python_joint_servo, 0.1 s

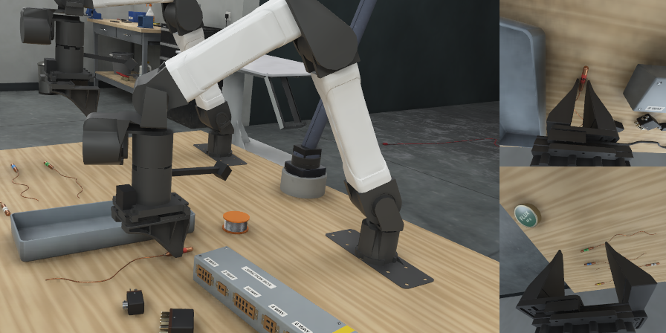R joints 2 23 75 80 93 1, 398 -298 127, 4 -5 -100, -1 100 -5, 75. L joints 19 26 97 56 90 23, 372 178 12, 1 1 -100, -7 100 1, 15. Camera 648 841 387, -49 -82 -31, -87 49 8
right.servo_j([0.031, 0.397, 1.317, 1.394, 1.623, 0.015])
right.gripper.move(0.075)
left.servo_j([0.325, 0.458, 1.698, 0.983, 1.578, 0.397])
left.gripper.move(0.015)

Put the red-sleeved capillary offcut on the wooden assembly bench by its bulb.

left.servo_j([0.315, 0.455, 1.698, 1.001, 1.618, 0.382])
left.gripper.move(0.040)
